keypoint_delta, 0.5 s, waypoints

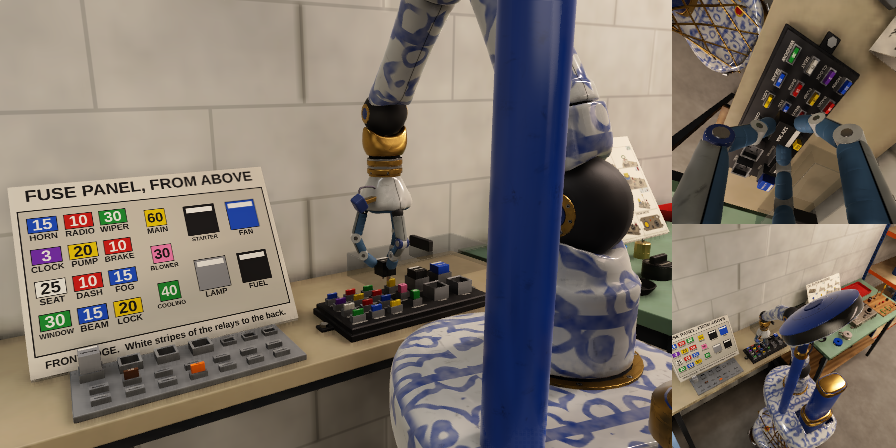R 79 264 868, 0 100 0, -47 0 88, 25, tips 0 -18 145, 19 10 146, -19 11 146. Base. Camera 376, -1 22 97, 100 3 0

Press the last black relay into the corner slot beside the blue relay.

R612502550496501515509501489t500511495i481493490m519493491 B500500500
